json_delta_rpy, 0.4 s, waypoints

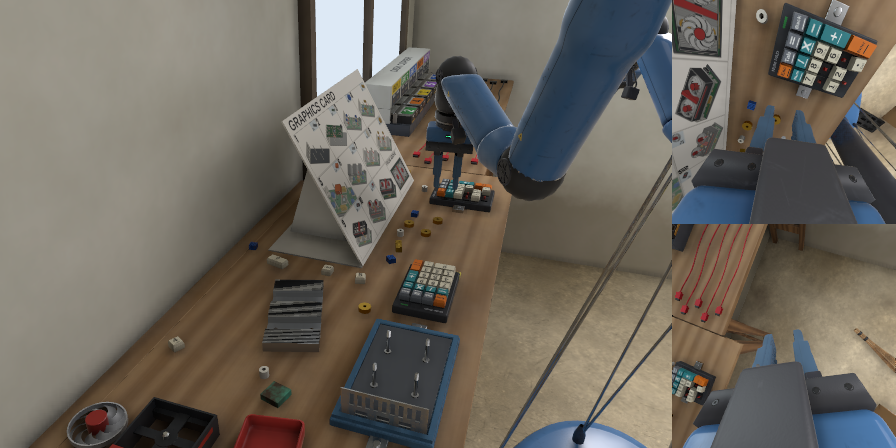R 410 -398 192, 50 -27 -82, -48 -88 0, 28. L 486 10 78, 0 0 -100, -79 -62 0, 28. Base. Camera -238 895 564, 69 -56 -47, -63 -78 0

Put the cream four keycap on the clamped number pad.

{"right": {"position": {"x": 1.2, "y": -0.4, "z": -1.0}, "rotation": {"roll": 0.0, "pitch": 0.1, "yaw": 0.0}}, "left": {"position": {"x": -64.9, "y": 149.0, "z": -0.7}, "rotation": {"roll": -0.9, "pitch": -2.3, "yaw": 13.0}}}
